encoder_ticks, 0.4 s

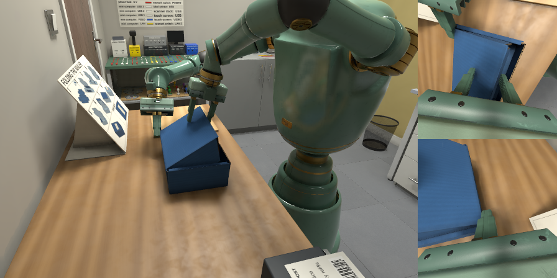R joints 72 31 -68 74 -102 64 -69, 617 -79 875, 20 68 -71, 98 -19 9, 0. L joints 122 7 -119 100 111 -71 14, 493 -5 938, 27 -3 -96, -96 12 -27, 51. Torso joints 281. Base. Camera 734 696 1258, -32 -82 -47, -93 36 1
2863,2400,1276,2893,888,2772,1258,0,3432,2130,700,3188,3310,1245,2205,51,281,0,0,2048

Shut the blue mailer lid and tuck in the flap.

2864,2401,1277,2901,888,2774,1264,0,3446,2111,655,3247,3174,1297,2315,53,278,0,0,2048
